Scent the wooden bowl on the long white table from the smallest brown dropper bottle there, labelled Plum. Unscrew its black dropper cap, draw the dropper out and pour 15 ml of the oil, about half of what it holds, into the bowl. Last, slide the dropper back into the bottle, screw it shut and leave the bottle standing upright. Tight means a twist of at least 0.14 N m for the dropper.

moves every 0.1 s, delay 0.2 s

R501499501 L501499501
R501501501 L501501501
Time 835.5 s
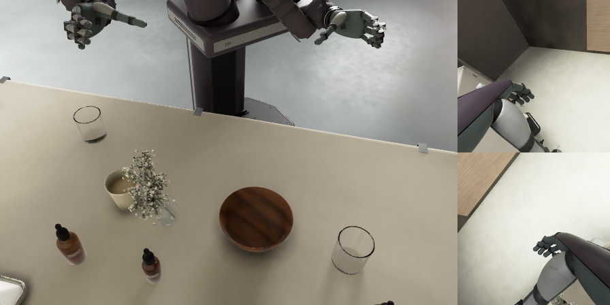C547 R443599432576494435437467430114t515476637i521609641m504609641r487610636l472611618e438533517 L573621460466498406411535531114t515524637i521391641m504391641r487390636l472389618e500580532

R500505501e499506500 L500505501e500506501
R500511501e500513500 L500512501e499512501
R500518502e500520500 L500519501e499520501
R501524501e498525499 L501524501e500524500
R501530501e495529496 L501530501e501529498
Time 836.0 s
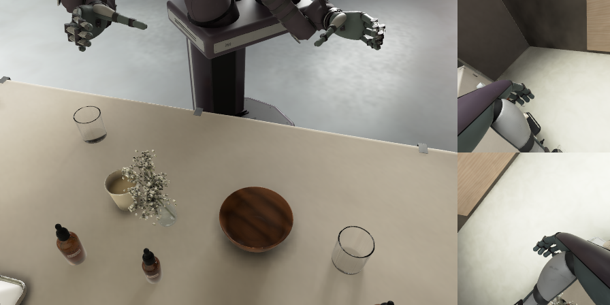C547 R443600432576494435437467430114t515476637i521609641m504609641r487610636l472611618e437535517 L573623460466498406411535531114t515524637i521391641m504391641r487390636l472389618e500582532

R501531501e495530496 L501531501e501529498
R501528501e497528498 L500529501e500528499
R500525502e499527499 L500526501e500526500
R500523502e500525500 L501524502e499525501
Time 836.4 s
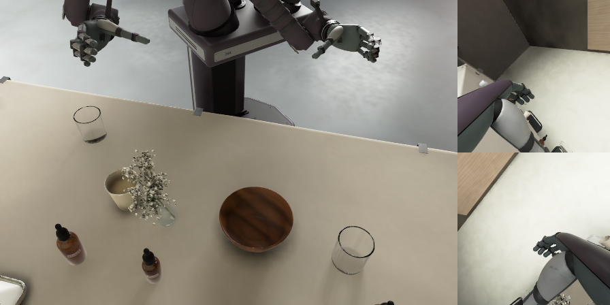C547 R443609432576494435437468430114t515476637i521609641m504609641r487610636l472611618e436544516 L573632460466498406411535531114t515524637i521391641m504391641r487390636l472389618e500591532

R501524501e500526499 L501524502e500525500
R501523501e500525500 L501523501e499524501
R501523501e500525501 L500523501e499524501
R500523501e500525500 L500524501e499524501
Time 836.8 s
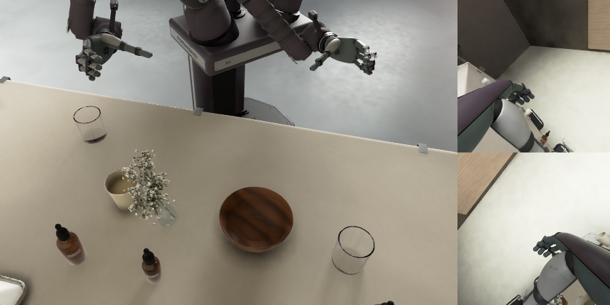C547 R443619432576494435437468430114t515476637i521609641m504609641r487610636l472611618e436553516 L573642460466498406411535531114t515524637i521391641m504391641r487390636l472389618e500600531

R500525501e499526500 L500525501e500525500
R501525501e499526499 L501525501e500526500
R501525501e499526500 L501525501e500525500
R501523502e501525500 L501524501e500525501
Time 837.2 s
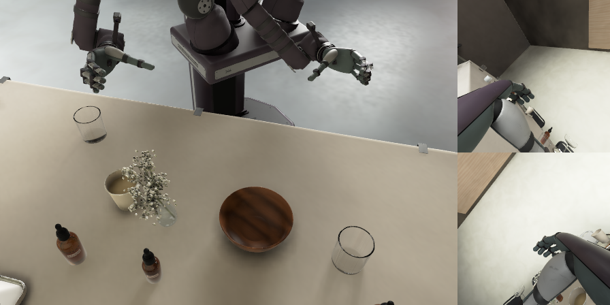C547 R443628432576494435437468430114t515476637i521609641m504609641r487610636l472611618e436561516 L573651460466498406411535531114t515524637i521391641m504391641r487390636l472389618e500609531

R500523501e501525500 L500524501e499524501
R500523501e501525500 L500524501e499525501
R500524501e499526500 L500524501e499525501
R501523501e501525501 L501523501e499524501
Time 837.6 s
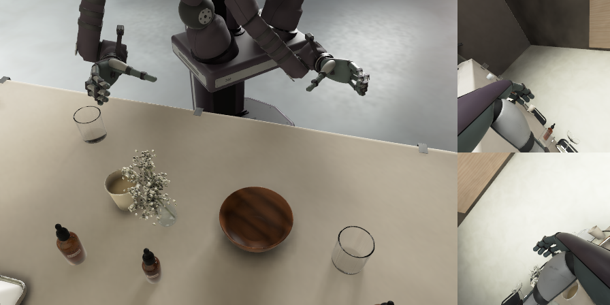C547 R443637432576494435437468430114t515476637i521609641m504609641r487610636l472611618e436570516 L573659460466498406411535531114t515524637i521391641m504391641r487390636l472389618e500618531

R501518501e505523504 L501519501e499521504
R501512501e505516503 L501512501e499515503
L500505501
hold
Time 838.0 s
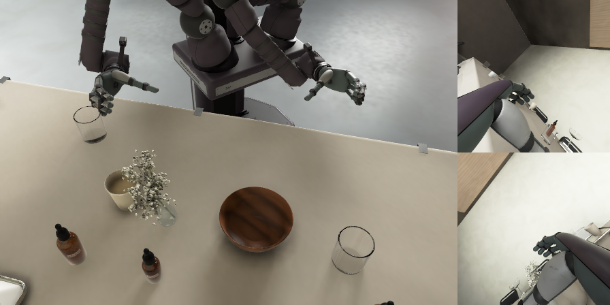C547 R443645432576494435437468430114t515476637i521609641m504609641r487610636l472611618e437579516 L573667460466499406411535531114t515524637i521391641m504391641r487390636l472389618e500626532

hold
hold
hold
R500499501
hold
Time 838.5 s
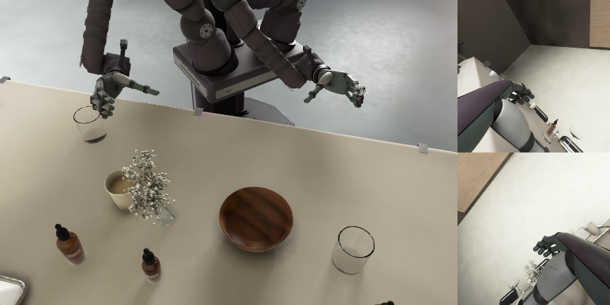C547 R443646432576494435437468430114t515476637i521609641m504609641r487610636l472611618e438580517 L573669460466498406412535531114t515524637i521391641m504391641r487390636l472389618e500628532

Ri501500500r500494501l500499500
Rm501500500r500467497l499481507
Ri502500500m502500500r502431470l500443501
Ri502500500r504435442l504425469
Rr502466445l507448441
Rr502493469l504484452
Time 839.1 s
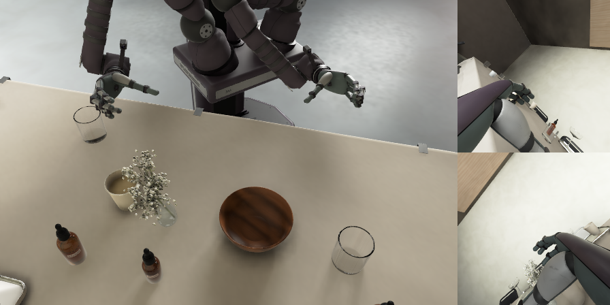C547 R443646432576494435437468430114t515476637i522609641m505609641r488583634l471596624e438580517 L573669460466498406411535531114t515524637i521391641m504391641r487390636l472389618e500628532

Rr501500489l502501479
Rr500500496l501501494
R501499500t500508502i500491500m500491500l501501496
R500498497501500501500t500511502i500488500m500488500
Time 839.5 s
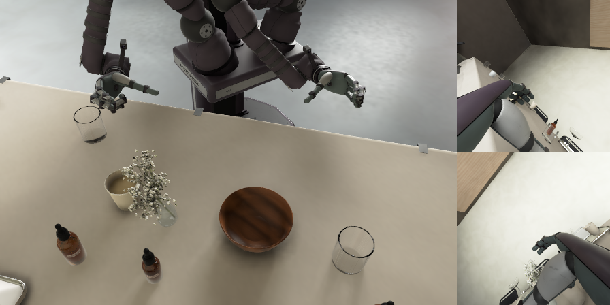C547 R443646432576494435437468430114t515475637i524609641m506609641r491532572l477531567e438580517 L573669460466498406411535531114t515524637i521391641m504391641r487390636l472389618e500628532

R499495492502500502500t500515502i500489500m500488500
R498492484505499503500t500511501i500488500m500488500
R497488475507499504500i500488500m500488500
R496485465510499505500i500488500m500488500
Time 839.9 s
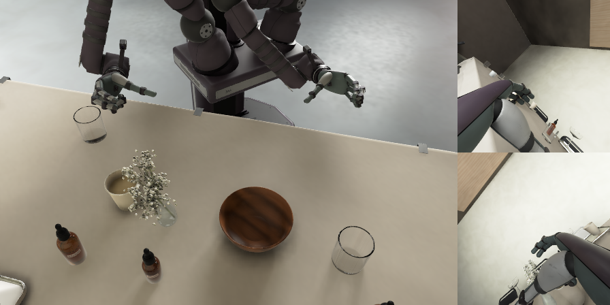C547 R443646431576495435437468429097t515486639i524597641m506598641r491532570l478532563e438580517 L573669460466498406411535531114t515524637i521391641m504391641r487390636l472389618e500628532

R495482458512499506500t500505498i500488500m501488500
R494479451514499507500t500509499i500495500m501495500
R493477447515499508500t500511500i500496500m500495500
R493477443516499509500t500502500i500497499
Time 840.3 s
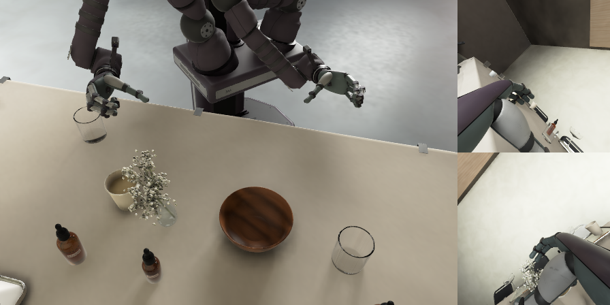C547 R442643422577504436440471426075t515493640i524583641m506584641r491532570l478532563e442578519 L573669460466498406411535531114t515524637i521391641m504391641r487390636l472389618e500628532

R493478442516499509500t500511500i499491498m500491498r500500497l500500498
R493482441515500508500t500503500i500499500m500499500r500499500l500500499
R493486442514500508500r500500501
R493492441513500507500t500498500m500504501l500500501
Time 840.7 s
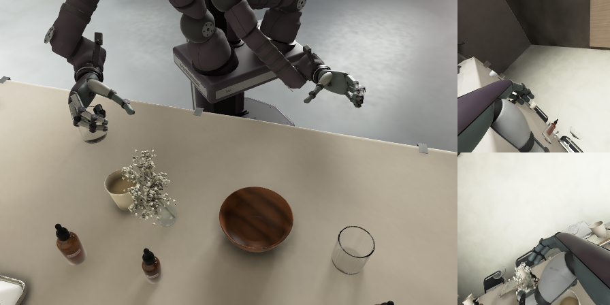C547 R440637404577522441444479420059t515503640i524576640m506577641r491532570l478532563e444577518 L573669460466498406411535531114t515524637i521391641m504391641r487390636l472389618e500628532

R492497440512500507500
R492503439511501506500i500501500
R493507440510501506500
R494510441509500505500
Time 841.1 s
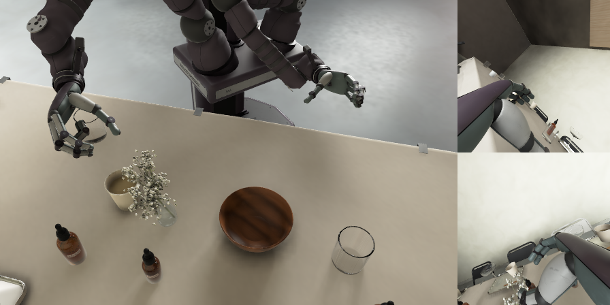C547 R438634381575540448447489416055t515507640i524576640m506577641r491532570l478532563e440582509 L573669460466499406411535531114t515524637i521391641m504391641r487390636l472389618e500628532

R495512443508499505500
R497516446507498505500
R501520451507497504500
R506524460506495504500
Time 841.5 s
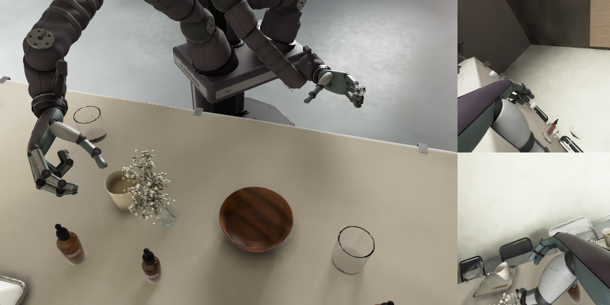C547 R435637360573550453448495415055t515507640i524577640m506577641r491532570l478532563e439593492 L573669460466499406411535531114t515524637i521391641m504391641r487390636l472389618e500628532

R510527469504493503500
R513528478502492502500
R514527485501492501500
R514524491501492500500
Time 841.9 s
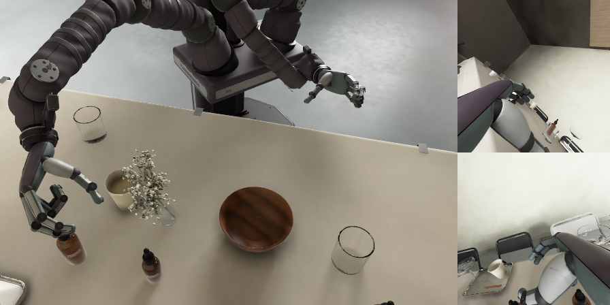C547 R437645346573556461454499411055t515507640i524577640m506577641r491532570l478532563e442609475 L573669460466499406411535531114t515524637i521391641m504391641r487390636l472389618e500628532

R512520495500493500500
R509514498500495500500
R506508500499497500500
hold
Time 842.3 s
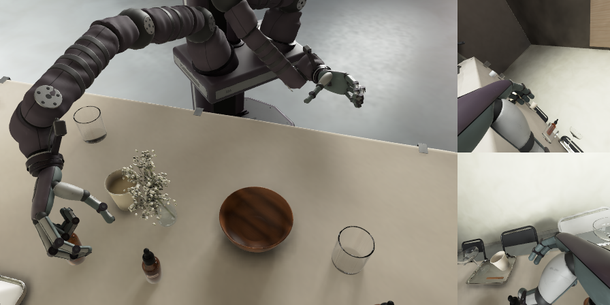C547 R442654341576558469462500407055t515507640i524577640m506577641r491532570l478532563e443621467 L573669460466499406411535531114t515524637i521391641m504391641r487390636l472389618e500628532

hold
hold
hold
hold
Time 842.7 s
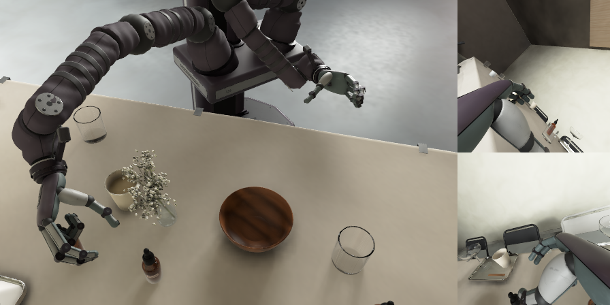C547 R443656341577557471465500406055t515507640i524577640m506577641r491532570l478532563e443623466 L573669460466498406411535531114t515524637i521391641m504391641r487390636l472389618e500628532

R501498502
R502497503
hold
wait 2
R502501502500499500500t500503500i500498500m500498500
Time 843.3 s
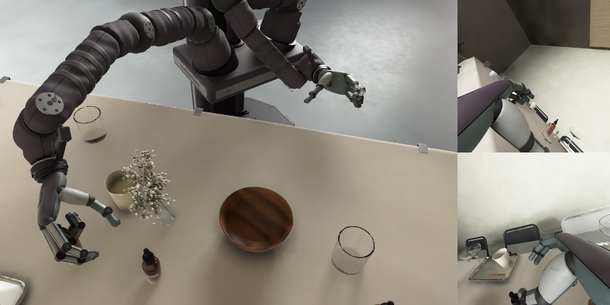C547 R443656341577557471465500406055t515507640i524577640m506577641r491532570l478532563e443622467 L573669460466498406411535531114t515524637i521391641m504391641r487390636l472389618e500628532

R505504503t500504500r500500499
R511510503500497500500t500510499i500496499m500495499r500500497l500500498
R516514504500496500500t500502500i500499500m500498500r500500499l500500499
R521520504500495500500t500506500i500496500m500496499r500500498l500500498
R525524505500495500500t500498500i500499500m500499500r500500501l500500501
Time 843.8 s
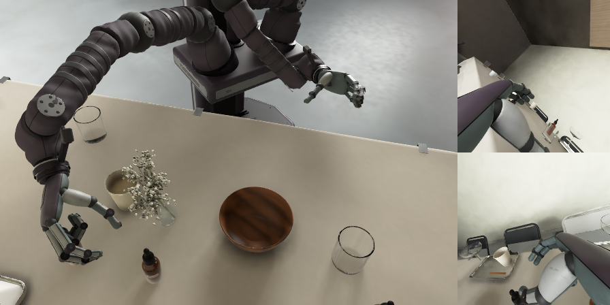C547 R444657342577557472466500406050t515510640i524575640m506575641r491532570l478532563e442622467 L573669460466498406411535531114t515524637i521391641m504391641r487390636l472389618e500628532

R525525505500495500500t500510499i499494499m500493499r500500499l500500499
R524524504500496500500t500501500i500499500m500499500r500500502l500500501
R521522502500497500500t501513498i500493499m500494499r500500499l500500499
R519521500500498500500t500495500i501500501m500502501r500500502l500500502
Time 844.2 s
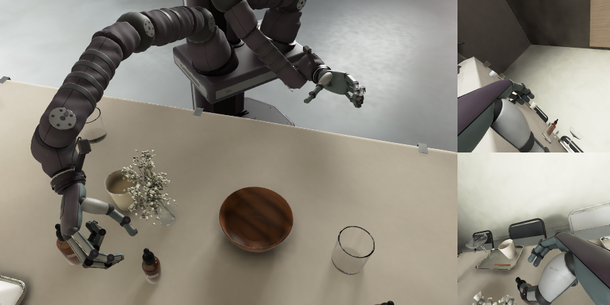C547 R451665343578557476471500404042t515515639i524572640m506571640r491532568l478532561e443622467 L573669460466498406411535531114t515524637i521391641m504391641r487390636l472389618e500628532

R516518499m500502501
R512515499500499500500t499492501
R509510499i500501500
R506506500
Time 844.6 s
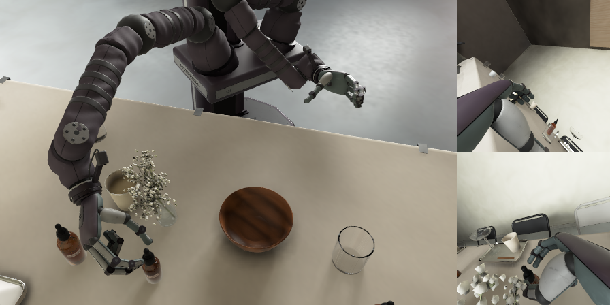C547 R459674343579557479475500403037t516517639i524569640m506569640r491532570l478532563e443623466 L573669460466498406411535531114t515524637i521391641m504391641r487390636l472389618e500628532

hold
hold
hold
Rt500506500i500494500m500494500
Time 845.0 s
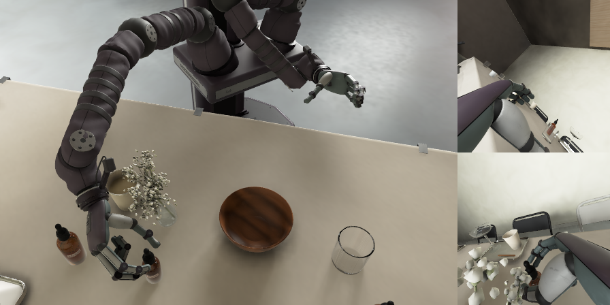C547 R462677343579557480475500403040t515514640i524569640m506570640r491532570l478532563e444625465 L573669460466498406411535531114t515524637i521391641m504391641r487390636l472389618e500628532

Rt500512500i500488500m500488500
Rt500512500i500488500m500488500
Rt500507499i499497499m500497499r500500499l500500499
Rt501517495i498493497m499492496r500500496l500500497
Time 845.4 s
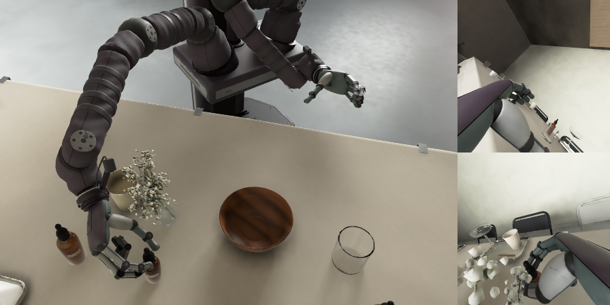C547 R462677343579557480475500403023t515523640i524560641m506561641r491532570l478532563e444625465 L573669460466498406411535531114t515524637i521391641m504391641r487390636l472389618e500628532

Rt503528490i498488494m499486492
Rt503528490i498486494m499484492r500500496l500500497
Rt501521494i498490496m500486494r500501496l500500497
Rt501517495i498492497m500487495l500501497
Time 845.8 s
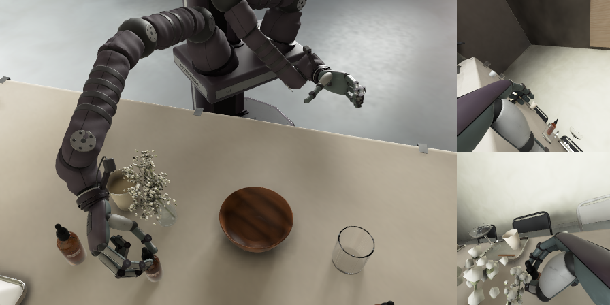C547 R462677343579557480475500403015t515529638i523557639m506560640r491532567l478532560e444625465 L573669460466498406411535531114t515524637i521391641m504391641r487390636l472389618e500628532

Rt500517495i499493498m500488496r500501497l500501497
Rt500516495m500489496r500501497l500501497
Rt500515496i499493498r500501497l500501497
Rt500514496i499494498m500490495r500501497l500501497
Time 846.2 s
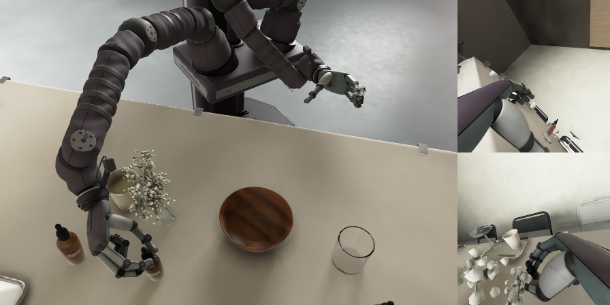C547 R462677343579557480475500403015t516528639i523557639m506560640r491534562l478533556e444625465 L573669460466498406411535531114t515524637i521391641m504391641r487390636l472389618e500628532

Rt499513497i499495498m499490496r500501498l499501498
Rm499491496r500502498l499501499
Rt499512497l499502499
Ri499496499
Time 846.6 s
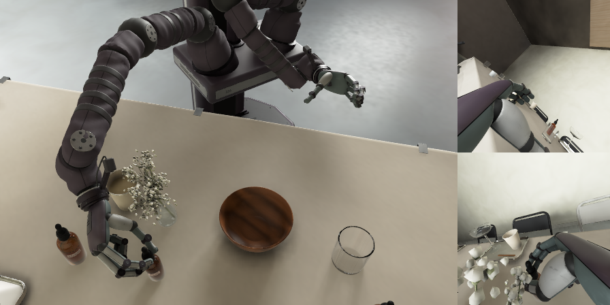C547 R462677343579557480475500403015t516528639i524556639m506559640r491535558l477534553e444625465 L573669460466498406411535531114t515524637i521391641m504391641r487390636l472389618e500628532

Lr500502500
Li501500500m501500500r500525500l499510505
Li502500500r501559483l499545506
Li502500500m502500500r503567452l503575481
Lr504544440l506562447
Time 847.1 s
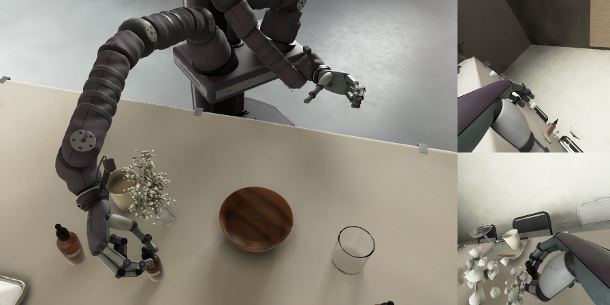C547 R462677343579557480475500403016t515527639i523556640m506559640r491536558l477536552e444625465 L573669460466498406411535531114t515524637i522391641m505391641r487409636l471397622e500628532

Li501500500r502516463l505526444
Lr501503487l502501471
Lr500500493l502500492
Lt500495502i500506500m500506500l501499495
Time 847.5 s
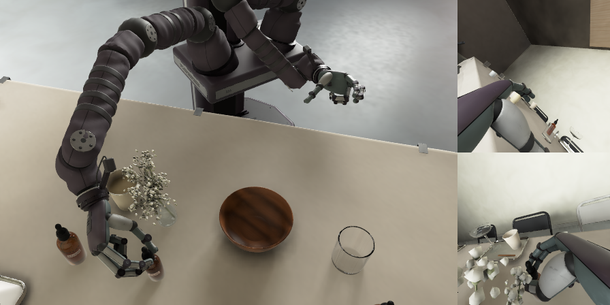C547 R462677343579557480475500403016t515527639i523556640m506559640r491536558l477536552e444625465 L573669460466498406411535531114t515525637i523391641m506391641r491468577l477470574e500628532

R500497501 L500499501501500499500t500489502i500512500m500512500
R500495500 L500498501502499498500t500489502i500512500m500512500
R500489497500501500500 L499496501504498496500t500487500i500512500m500512500
R499481492500502500500 L499494500507498494500t500488500i500512500m500512500
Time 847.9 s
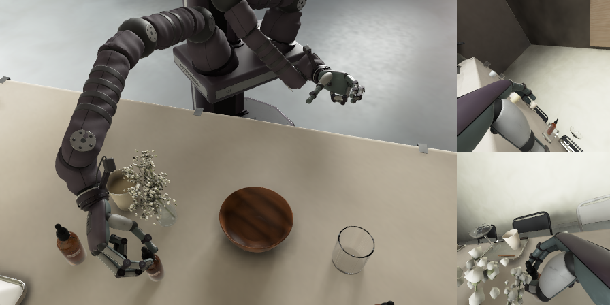C547 R462677343579557480475500403015t515527639i523556640m506559640r491536558l477536552e444625465 L573669460466499406412535531101t515516640i524400641m506400640r491468570l478468563e500628532

R500472487500503500500t499511497i500497499m500492497 L497493497510497493500t500489500i500512500m500512500
R501465484500504500500 L496493494514497491500t500489500i500512500m500512500
R506460484499505500500t499513496i499496498m500491496 L494493489516497491500t500489500i500512500m500512500e488482527
R510457487499506500500t500515496i499495498m500489495 L494492486518498492500t500490500i500512500m500512500e489481528
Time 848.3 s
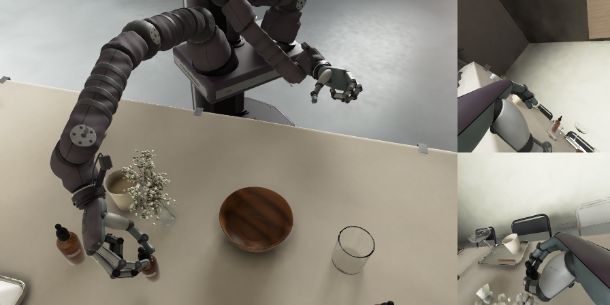C547 R461672340579557479474500404016t515527639i523556640m506560640r491536558l477536552e446625464 L573668459469508405413538532074t515503640i524414641m506414641r491468570l478468562e497625536

R518458492t501517495i499494498 L493492483518499493500t500492500i500505500m500505500
R523461499500500500500t501518495m500488494 L493493481519500494500t500495500i500504500m500505500
R529466508500494500500t501519495i499493498m500486494 L493493480519500494500t500503500m500502500
R533471516500489500500 L493493480519501494500t500491499i499510498m500509498r500500497l500500498
